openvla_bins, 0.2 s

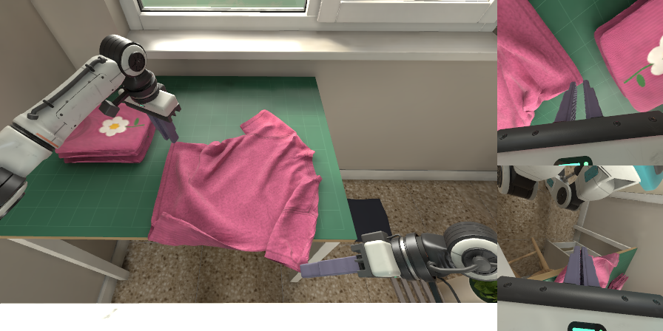R 121 212 464, -72 38 58, -69 -32 -65, 3. L -223 -84 660, 4 47 88, -90 -37 23, 15. Base. Head 0 55. Camera 1294, 0 -57 -82

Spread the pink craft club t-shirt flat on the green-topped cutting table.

128 128 128 128 128 128 0 129 129 125 124 142 153 35 128 128 128 128 128
